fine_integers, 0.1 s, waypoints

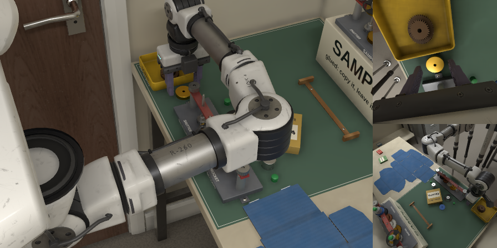R 614 371 28, 1 -1 -100, 100 -2 1, 56. Base. Camera 246 -487 908, 27 62 -74, 92 -39 1
61367,37145,2788,22391,21908,27,5632,0,0,0

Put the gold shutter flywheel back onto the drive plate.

61322,37260,1413,22412,21849,-50,5632,-37,-14,-1
